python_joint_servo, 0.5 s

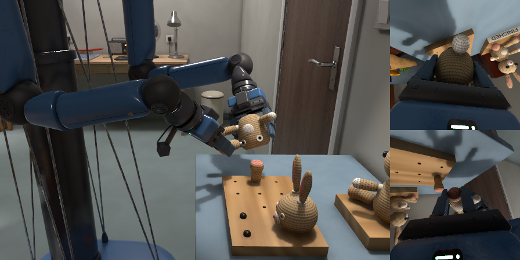R joints -22 -1 104 36 -71 -48, 458 71 891, 25 70 -67, -93 36 3, 30. L joints 13 -7 111 38 -80 -94, 491 173 890, 49 -51 -71, 87 25 42, 79. Torso joints 705. Base. Camera 794 -542 1188, -53 78 -34, 83 56 0
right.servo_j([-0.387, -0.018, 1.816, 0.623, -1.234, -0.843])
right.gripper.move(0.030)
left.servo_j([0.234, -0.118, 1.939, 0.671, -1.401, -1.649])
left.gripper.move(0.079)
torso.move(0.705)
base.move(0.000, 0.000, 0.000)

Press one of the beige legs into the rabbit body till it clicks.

right.servo_j([-0.411, 0.005, 1.788, 0.612, -1.217, -0.825])
right.gripper.move(0.000)
left.servo_j([0.234, -0.118, 1.941, 0.672, -1.402, -1.649])
left.gripper.move(0.069)
